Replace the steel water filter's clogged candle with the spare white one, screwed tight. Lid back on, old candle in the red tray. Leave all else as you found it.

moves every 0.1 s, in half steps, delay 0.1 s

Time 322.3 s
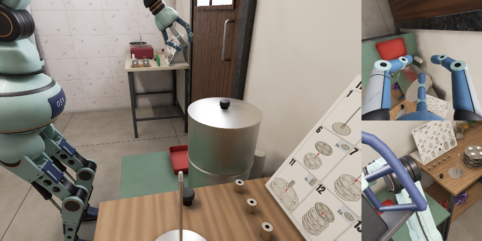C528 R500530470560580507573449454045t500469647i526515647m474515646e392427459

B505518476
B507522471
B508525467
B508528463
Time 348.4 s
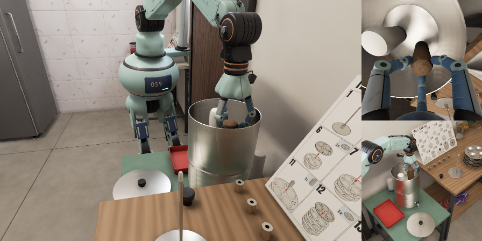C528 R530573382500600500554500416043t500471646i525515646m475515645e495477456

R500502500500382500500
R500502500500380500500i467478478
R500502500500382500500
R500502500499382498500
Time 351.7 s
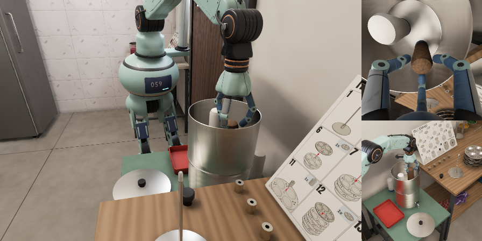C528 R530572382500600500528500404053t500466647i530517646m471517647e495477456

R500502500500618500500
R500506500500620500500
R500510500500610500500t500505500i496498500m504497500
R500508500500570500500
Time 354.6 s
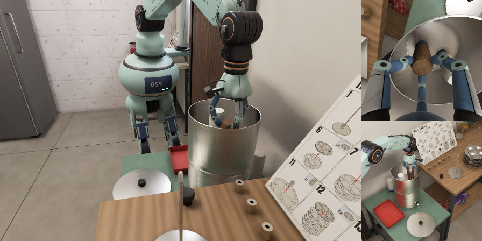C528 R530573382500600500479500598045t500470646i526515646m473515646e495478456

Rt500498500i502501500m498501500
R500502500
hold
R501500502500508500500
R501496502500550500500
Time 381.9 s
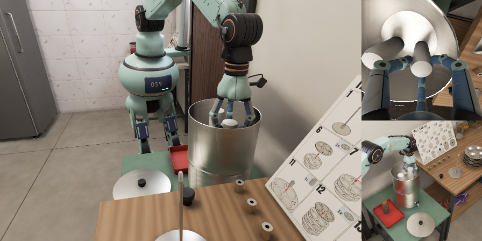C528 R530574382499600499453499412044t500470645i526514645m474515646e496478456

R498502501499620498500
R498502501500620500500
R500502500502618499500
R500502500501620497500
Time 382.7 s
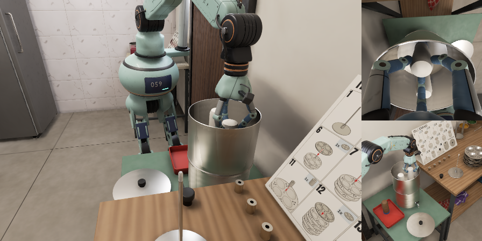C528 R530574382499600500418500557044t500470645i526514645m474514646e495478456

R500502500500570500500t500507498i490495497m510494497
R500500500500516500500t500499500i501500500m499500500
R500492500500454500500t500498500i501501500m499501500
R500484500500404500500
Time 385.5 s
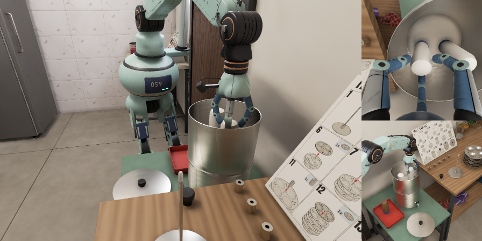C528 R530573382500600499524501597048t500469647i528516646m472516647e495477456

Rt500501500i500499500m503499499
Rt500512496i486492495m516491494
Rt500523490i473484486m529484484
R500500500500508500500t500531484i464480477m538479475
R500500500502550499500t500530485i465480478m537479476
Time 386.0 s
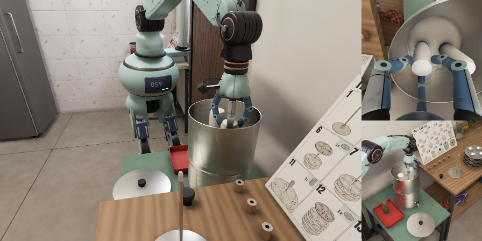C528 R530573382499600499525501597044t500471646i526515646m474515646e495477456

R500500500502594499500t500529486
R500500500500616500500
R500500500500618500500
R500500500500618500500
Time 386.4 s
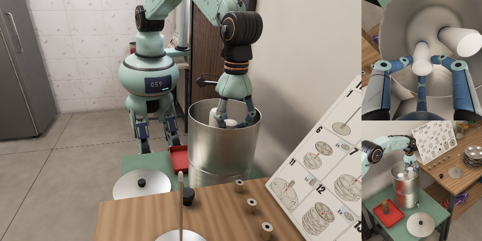C528 R530573382499600499586501551043t500471646i526515646m474515646e495477456

R500500500499620498500
R500500500499620498500
R500500500502618499500
R500500500502618499500
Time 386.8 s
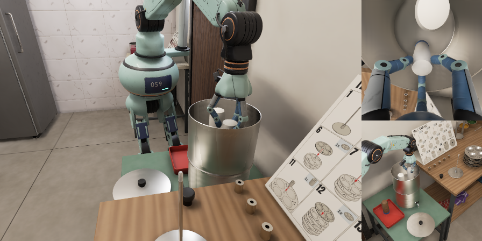C528 R530573382499600500593501463043t500471646i526515646m474515646e495477456

R500500500499618498500
R500500500499618498500
R500500500500620500500
R500500500500620500500
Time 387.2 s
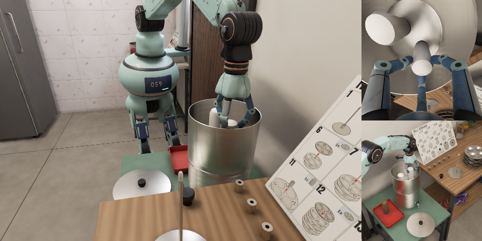C528 R530573382499600500529500404043t500471646i526515646m475515646e496477456

R500500500499618498500i465481478m534478477
R499500498499618498500
R499500498499618498500
R499500498500620500500
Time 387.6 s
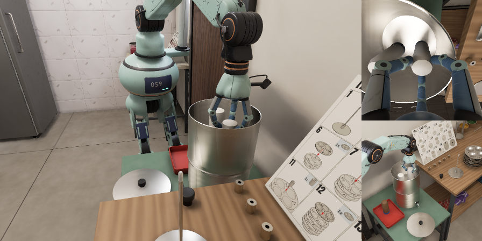C528 R530573382499600500444499417043t500471646i526515646m474515646e495477456

R499500498500620500500
R499500498499620498500
R500500500499620498500
R500500500500618500500
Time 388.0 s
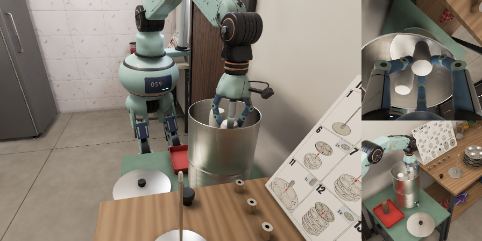C528 R530573382500600500400500493043t500471646i526515646m474514646e495477456

R500500500500618500500
R498500501500620500500
R498500501500610500500t500522490i472486485m528483485
R500500500500570500500t500508498i490495497m510494497
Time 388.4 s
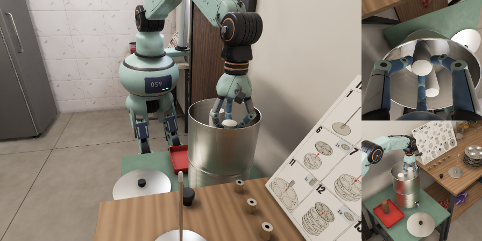C528 R530573382499600500431500572043t500471646i526515646m474514646e495477456

Rt500499500i501500500m499501500
R498500501500504500500t500497500i502501500m498501500
Ri502501500
hold
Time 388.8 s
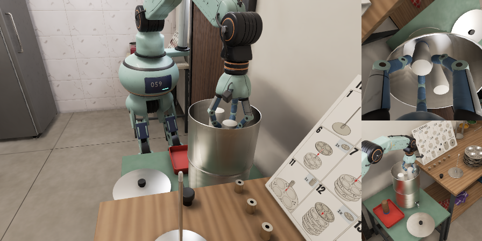C528 R530573382499600500439500579050t500467646i528516646m471516646e495477456

hold
hold
hold
Rt500501500
R500502500
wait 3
R500496500500450500500
R500490500498400501500m500501500
R500490500498382501500t500501499
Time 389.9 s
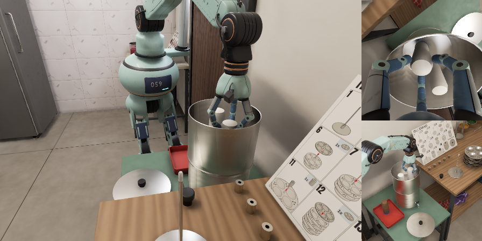C528 R530573382500600500421500561049t500468646i528516646m471516646e495476456

R500496500501380502500
R500502500501382502500t500499500
R500502500500380500500t500498501i501501500m499500500
R500498500500380500500
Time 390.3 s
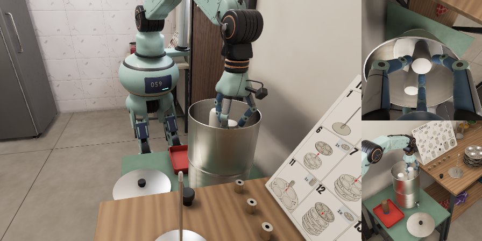C528 R530572382499600499403499477049t500468646i528516646m471516646e495476456

R500500500500380500500
R500500500500380500500m500501500
R500500500500380500500
R500500500498380501500
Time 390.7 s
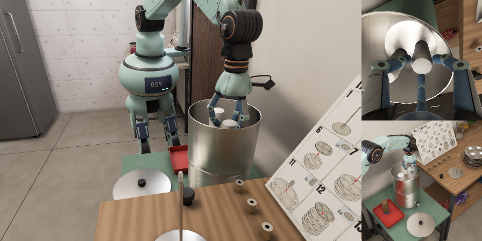C528 R530572382500600499458499409052t500466646i529517646m471517647e495476456

R500500500499382503500
R500500500501382502500
R500502500501380502500
R499500498500380500500
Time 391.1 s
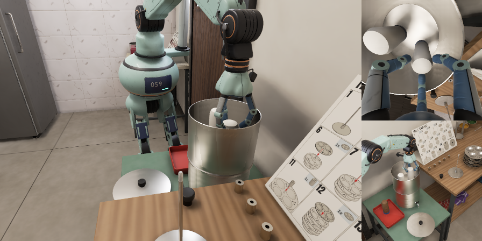C528 R530572382499600500545500411052t500466646i529517646m471517647e495476456

R500500500500382500500
R500500500500382500500
R500500500498380501500
R500500500498380501500
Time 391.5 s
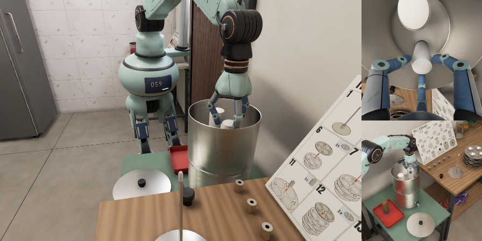C528 R530572382500600500598500480052t500466646i529517646m471517647e495476456

R500500500501380502500
R500500500501382502500
R500500500498380501500
R500504500498382501500
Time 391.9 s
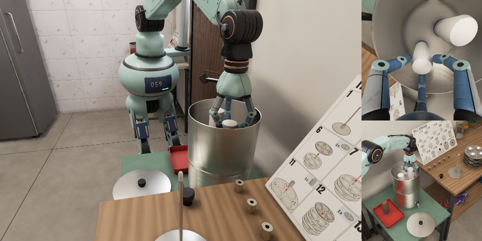C528 R530572382499600500577501564052t500466646i529517646m471517647e495476456

R500510500500388500500t500504500i496498500m504497500
R500510500500432500500
R500502500500476500500t500504500
Rt500504499i495496499m507497498
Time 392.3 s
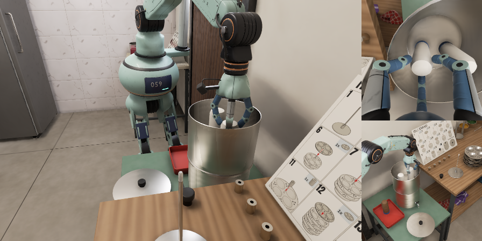C528 R530573382500600500523501597048t500469647i527516646m472516647e495477456

R500502500t500516494i481488492m521489491
Rt500527488i469482482m533482481
R500500500500508500500t500530486i465480478m537480477
R500502500500550500500
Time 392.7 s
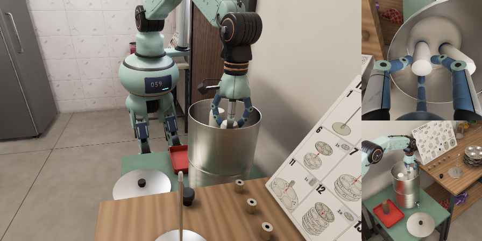C528 R530573382500600500525500597043t500471646i525515646m474515646e495477456

R500502500500594500500t500528486m535481478
R500502500500616500500
R500502500500620500500m535480478
R500502500500620500500
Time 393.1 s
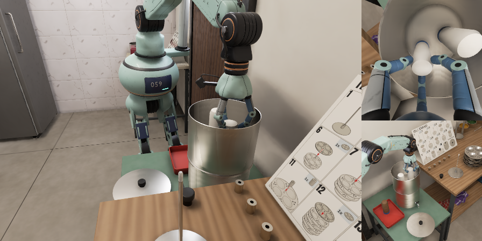C528 R530573382499600499592501540043t500471646i526515646m474515646e495477456

R500502500500620500500
R500502500499618498500
R500502500499618498500
R500502500502620499500
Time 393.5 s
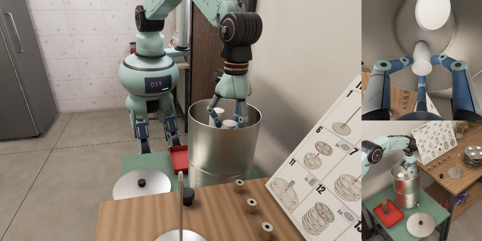C528 R530573382499600499593500464043t500472646i526515646m474515646e495477456

R500502500502620499500
R500502500500620500500
R500502500500620500500
R499502498499620498500
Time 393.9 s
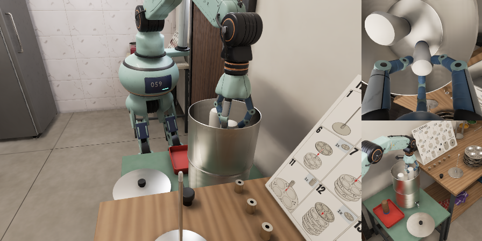C528 R530573383499600500519500402043t500472645i526515646m474515646e496477456

R499502498499620498500
R499502498500618500500
R499502498502620499500
R499502498499620498500
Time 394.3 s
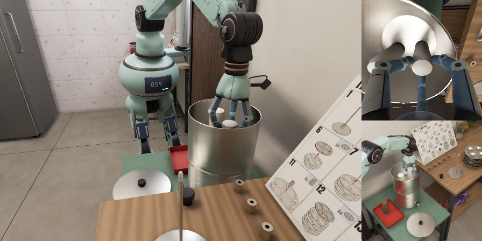C528 R530574382499600500444499417043t500471646i526515646m475515646e496478456

R499502498499620498500
R499502498500618500500t500527487i465482478m534480478
R499502498500620500500
R497502499499620498500
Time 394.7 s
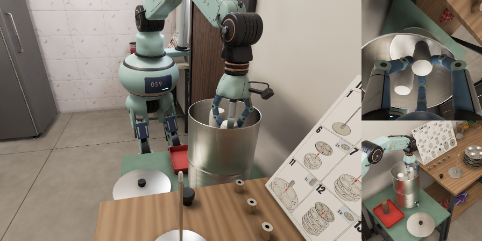C528 R530574382499600500400499493043t500471646i526515646m474515646e496478456

R497502499499620498500
R497502499500618500500
R498500501500612500500t500521491i472486485m527484486
R498500501500568500500t500507498i490495497m510494497
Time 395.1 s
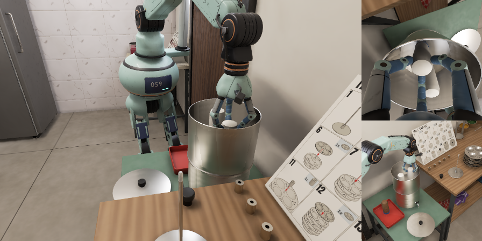C528 R530574382499600500435500576043t500471646i526515646m474514646e496477456

R498502501500524500500t500499500i501500500m499500500
Rt500498500i502501500m498502500
R500502500
Rm500501500
R500500500500492500500i500501500
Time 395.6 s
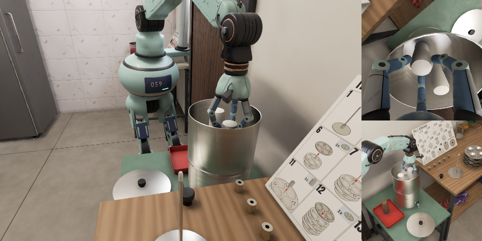C528 R530574382499600500439500579049t500468646i528515646m471516646e495477456

R500494500500450500500
R500490500500404500500
R500492500500386500500
R500496500500382500500i501500500
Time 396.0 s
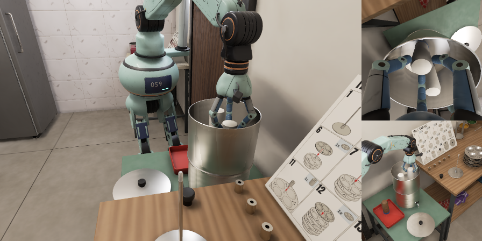C528 R530572382499600500409500542049t500468646i528516646m472516646e495477456

R500500500498380501500t500499500m499501500
R500500500498382501500i501501500
R500500500500380500500t500498500
R500500500501380502500
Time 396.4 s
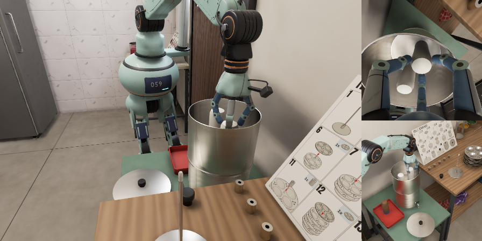C528 R530572382500600499416499445051t500467646i529517646m471517646e495476456

R500502500501382502500i501500500
R500500500500382500500t500500501
R499500498500382500500t500500501
R500500500500380500500
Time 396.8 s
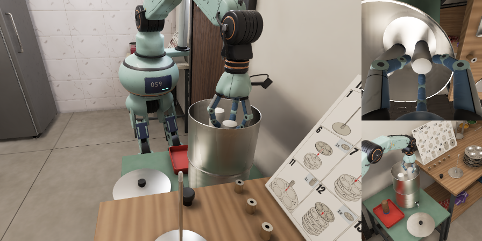C528 R530572382499600499479499402052t500466646i529517646m471517646e495477456

R500502500500380500500
R500500500498382501500
R500500500498382501500
R500500500501380502500
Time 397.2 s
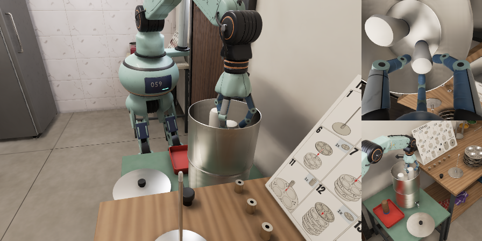C528 R530572382500600499564499423052t500466647i529517646m471517646e495476456

R500506500501382502500
R502510499498390501500t500506500i496498501m504498501
R502508499500432500500m503498501
R500504500500476500500t500506500m499501501
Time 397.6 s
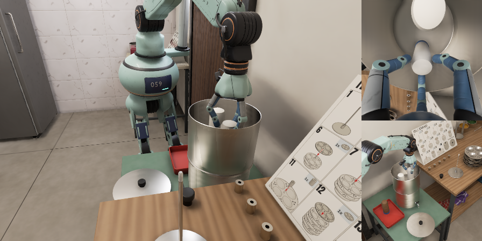C528 R530573382500600499600500495048t500468647i528516647m473515647e495477456

R500502500500496500500t500506497i493496497m508496497
Rt500517493i479487490m522488490
Rt500527486i468480480m534481479
Rt500530485i466479478m536480477
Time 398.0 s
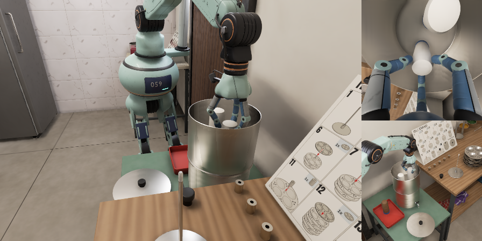C528 R530574382500600499600500500044t500471646i526515646m474514646e495477456

Ri466480478
Rt500528486
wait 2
R500502500500536500500
R500502500500572500500
R500502500500590500500
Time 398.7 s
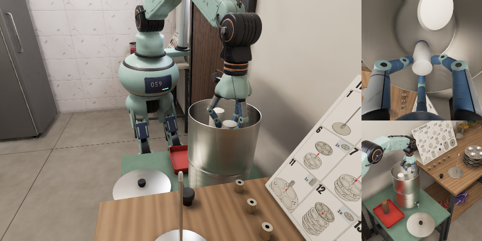C528 R529574382499600499594500465043t500472646i526515646m475514646e495477456

R500502500500600500500
R500502500502604499500
R502502499502602499500
R502502499500594500500
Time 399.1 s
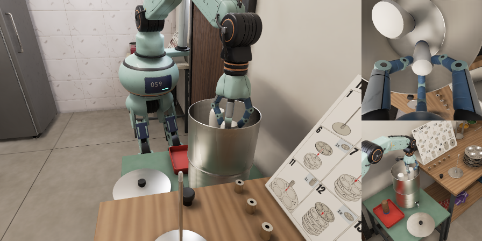C528 R529574382499600500552500415043t500471646i526515646m475514646e495478456

R502502499500586500500
R502502499499578498500
R499502498499568498500
R499502498500560500500
